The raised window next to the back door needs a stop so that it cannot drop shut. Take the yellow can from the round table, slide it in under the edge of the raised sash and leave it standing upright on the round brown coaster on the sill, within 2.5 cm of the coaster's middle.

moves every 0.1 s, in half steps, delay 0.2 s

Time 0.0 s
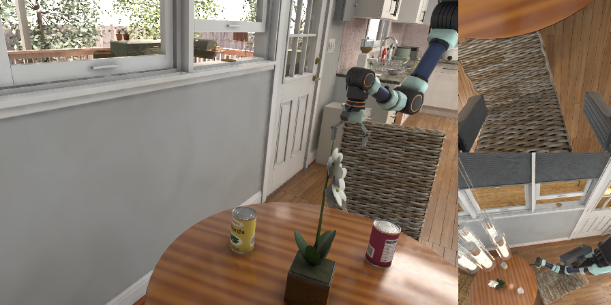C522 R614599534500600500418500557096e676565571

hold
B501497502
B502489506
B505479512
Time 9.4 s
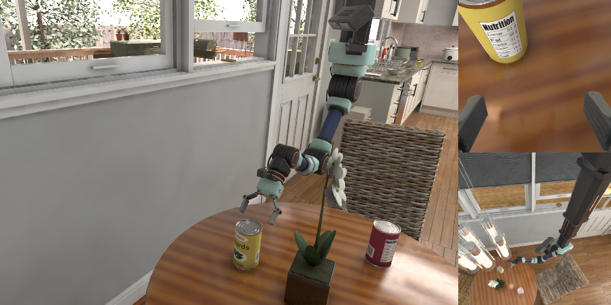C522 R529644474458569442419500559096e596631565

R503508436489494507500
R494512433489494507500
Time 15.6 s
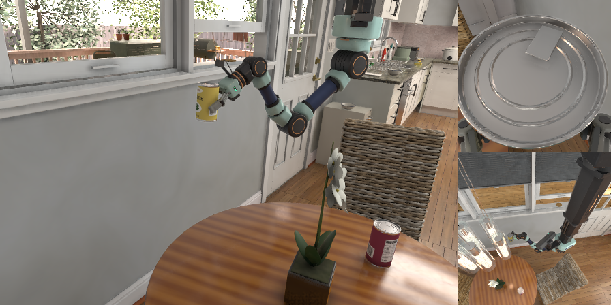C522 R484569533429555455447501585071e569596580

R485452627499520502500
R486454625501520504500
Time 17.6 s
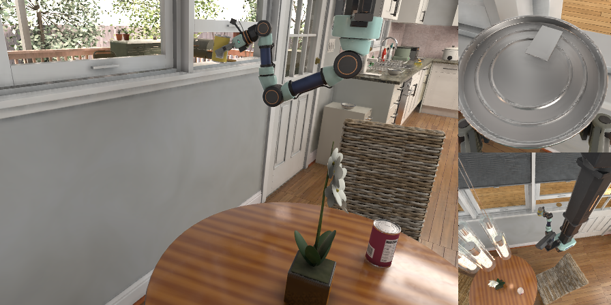C522 R492536666415550518522501598071e560581646

R556500616498524492500
R562504615498524492500
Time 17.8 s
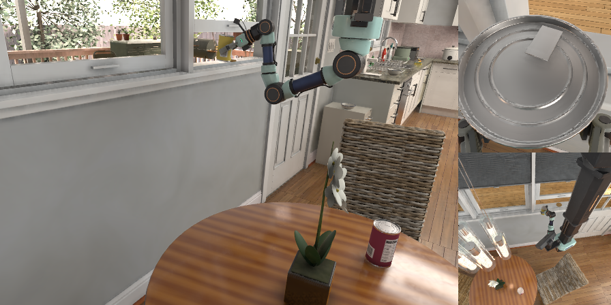C522 R498536679418552525530501596071e563579653

R559504599498520492500
R548506579499516494500
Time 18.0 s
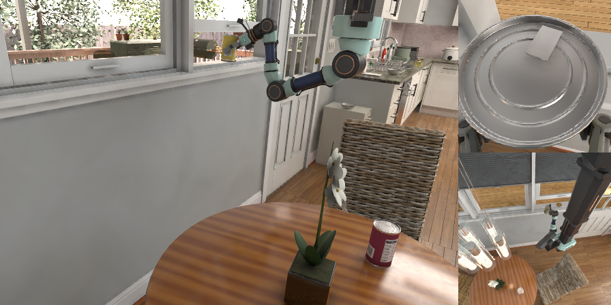C522 R503537691422554531537501593071e567578659

R534504558499512496500
R526502541499510496500
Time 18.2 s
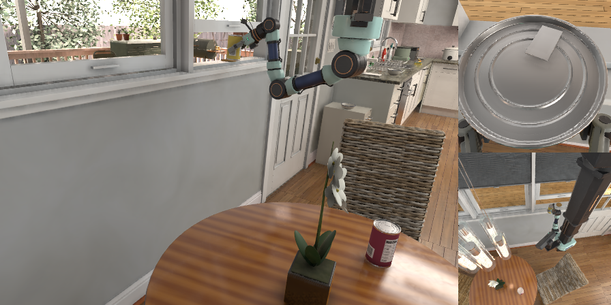C522 R509537702426557536544501590071e571577665

R513500520
R503498505500502500500
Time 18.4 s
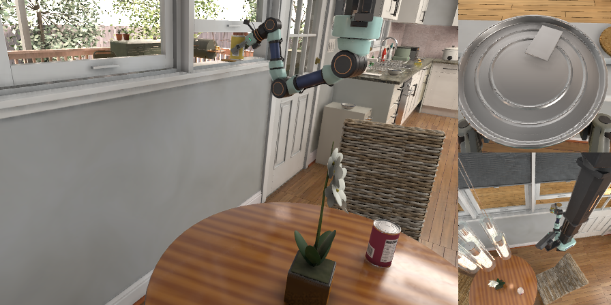C522 R513538709428558539548501588071e573576668

R500498500
hold
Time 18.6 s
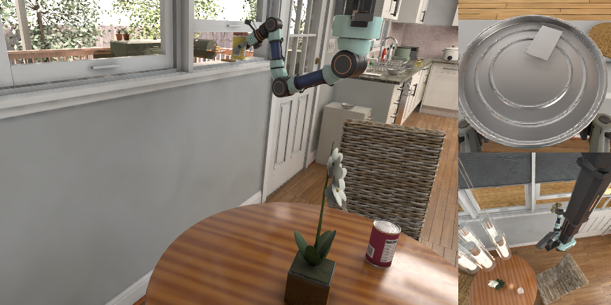C522 R515538712430559540550500586071e574575669

R502498501
R512498518500502500500
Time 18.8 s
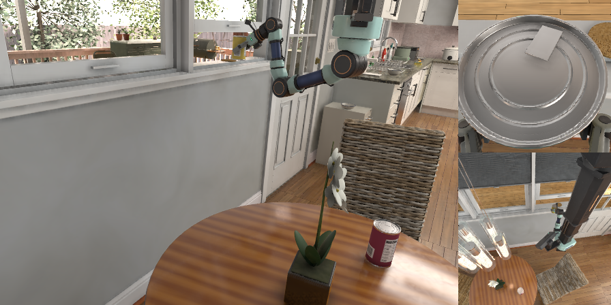C522 R515538712430559540550500586071e574576669

R525500537500506500500
R536502563500510500500
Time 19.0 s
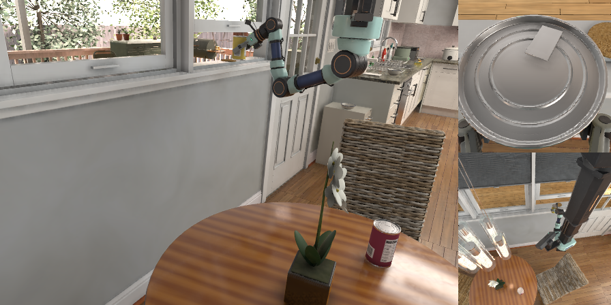C522 R515538712430559540550500586071e574576669

R538502583500514500500
R529502598502516501500
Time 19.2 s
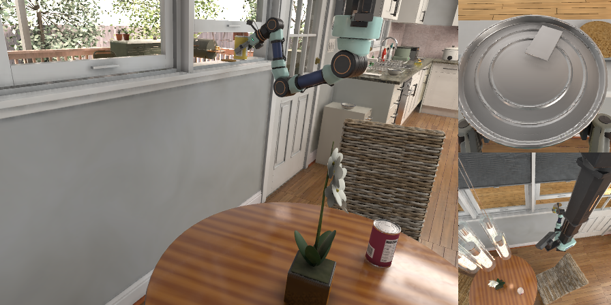C522 R518539717431559542553501585071e576575671

R511504600502516501500
R489508601502518500500
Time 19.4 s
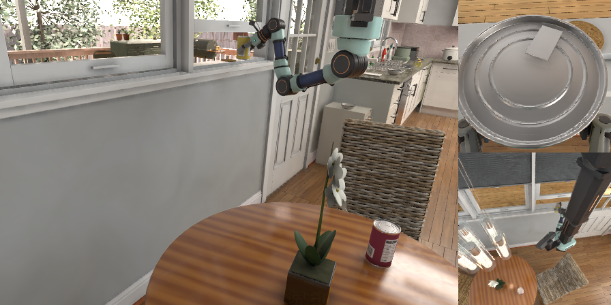C522 R522539727433559545557501582071e579574674

R467506596502516500500
R449506590502512501500
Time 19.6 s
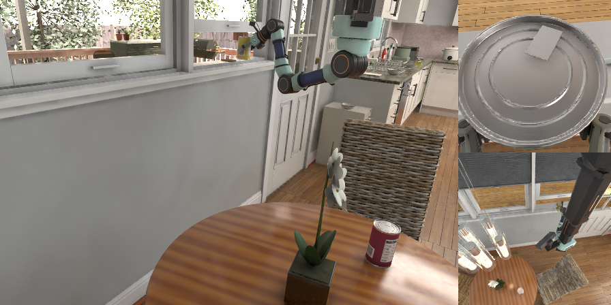C522 R522540738436559549561501579071e582572677

R439504582502508501500
R440504568
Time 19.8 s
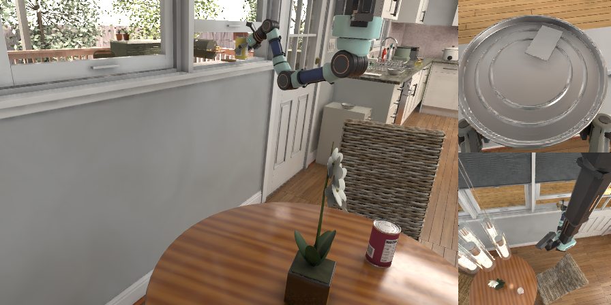C522 R518541748439560552565500576071e581568678

R445502552
R454502542
